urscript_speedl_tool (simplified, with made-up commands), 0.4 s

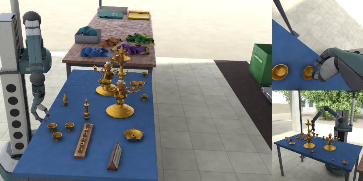R -454 861 1428, 60 80 -7, -79 60 9, 21, tips 15 29 124, 21 65 125, 4 65 125. Base. Camera 931, 2 42 91, 100 -4 0

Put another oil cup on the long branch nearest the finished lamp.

speedl(in_tool([0.001, 0.043, 0.064, 0.00, 0.00, 0.00]), a=5)
rq_move(198)
set_thumb([0.000, 0.000, 0.000])
set_index([0.000, 0.000, 0.000])
set_middle([0.000, 0.000, 0.000])
set_base([0.000, 0.000, 0.000])
